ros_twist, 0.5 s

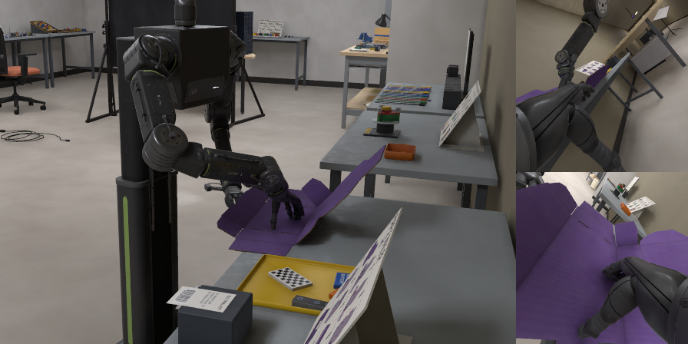R 420 -38 832, 1 4 -100, 9 99 4, 81, tips 12 -12 102, 18 90 104, 3 90 105, -11 90 102, -24 88 86. L 197 41 775, 36 -42 -83, -54 63 -55, 81, tips 13 31 89, 18 -110 90, 3 -111 91, -11 -109 90, -26 -104 72. Base. Camera 1200 -1564 1458, -48 84 -27, 87 50 2

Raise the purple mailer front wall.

right_twist: {linear: {x: -0.001, y: 0.001, z: 0.000}, angular: {x: 0.00, y: 0.00, z: 0.00}}
right_gripper: {position: 0.074}
right_thumb: {thumb_x: 0.000, thumb_y: 0.000, thumb_z: 0.000}
right_index: {index_x: 0.000, index_y: 0.000, index_z: 0.000}
right_middle: {middle_x: 0.000, middle_y: 0.000, middle_z: 0.000}
right_ring: {ring_x: 0.000, ring_y: 0.000, ring_z: 0.000}
right_little: {little_x: 0.000, little_y: 0.000, little_z: 0.000}
left_twist: {linear: {x: 0.053, y: 0.030, z: 0.106}, angular: {x: 0.39, y: 0.33, z: 0.05}}
left_gripper: {position: 0.081}
left_thumb: {thumb_x: 0.000, thumb_y: 0.000, thumb_z: 0.000}
left_index: {index_x: 0.000, index_y: 0.000, index_z: 0.000}
left_middle: {middle_x: 0.000, middle_y: 0.000, middle_z: 0.000}
left_ring: {ring_x: 0.000, ring_y: -0.001, ring_z: -0.002}
left_little: {little_x: 0.000, little_y: -0.003, little_z: -0.002}
cmd_vel: {linear: {x: 0.000, y: 0.000}, angular: {z: 0.000}}
